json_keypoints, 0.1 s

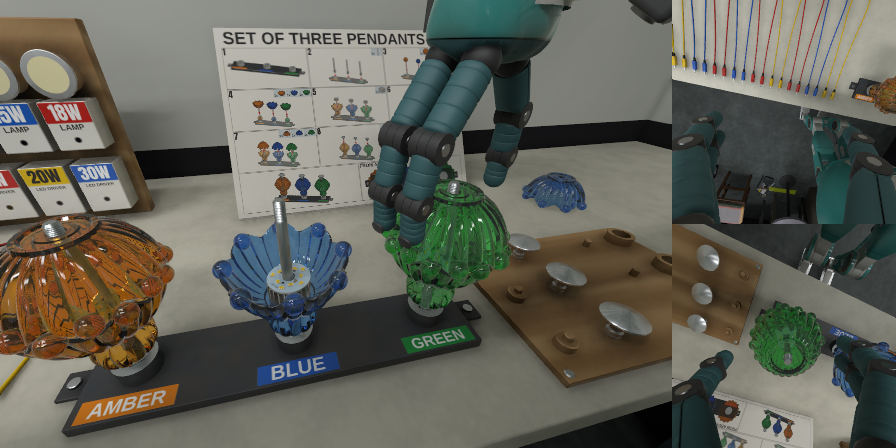R 352 -175 147, 0 0 -100, -35 94 0, 113, tips 0 -66 145, 12 64 146, -12 65 147. L 335 372 292, 0 0 -100, 7 -100 0, 126, tips 0 75 145, 12 -74 147, -12 -74 147. Base. Head -18 32. Camera 193 -27 241, 80 -26 -53, -31 -95 0
{"right": {"points": [352.5, -175.2, 267.3, 375.4, -237.2, 147.1, 328.9, -112.6, 147.5], "thumb": [0.0, -65.6, 145.3], "index": [11.5, 64.4, 146.5], "middle": [-11.5, 64.8, 146.9]}, "left": {"points": [335.7, 372.1, 412.2, 340.5, 299.1, 292.3, 330.3, 444.9, 292.1], "thumb": [0.0, 75.1, 145.4], "index": [11.5, -74.1, 146.5], "middle": [-11.5, -74.1, 146.5]}, "base": [0.0, 0.0, 0.000], "head": [-0.312, 0.563]}

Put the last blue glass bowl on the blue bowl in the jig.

{"right": {"points": [369.6, -214.8, 296.6, 382.1, -281.1, 176.4, 356.5, -148.0, 176.8], "thumb": [0.0, -66.2, 145.3], "index": [11.5, 66.1, 146.4], "middle": [-11.5, 66.5, 146.9]}, "left": {"points": [335.5, 371.9, 412.1, 340.3, 298.9, 292.2, 330.1, 444.7, 292.1]}, "base": [0.0, 0.2, 0.000]}
